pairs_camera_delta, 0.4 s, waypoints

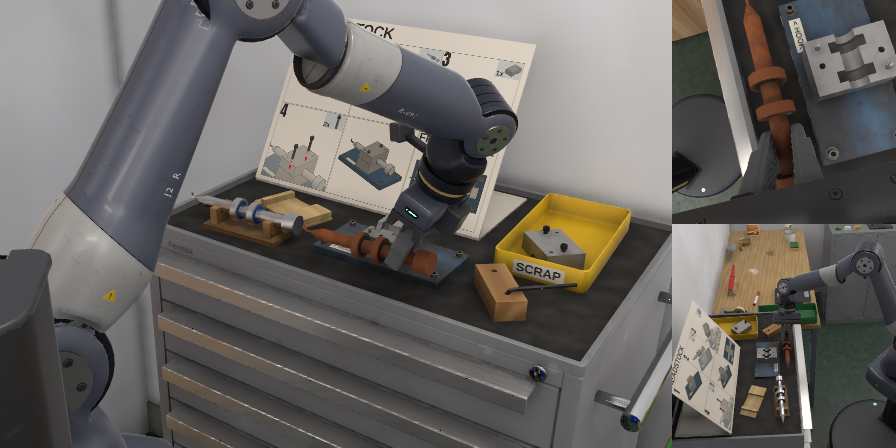R 82 39 1048, -33 70 64, 55 -40 73, 16. Base. Camera 526, 2 -91 -42

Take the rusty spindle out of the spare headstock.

position x=+0 y=+13 z=+5 rotation rx=+0.7 ry=-0.6 rz=+1.4 grip=-16 | base forward=+0 left=+0 turn_left=+0.0
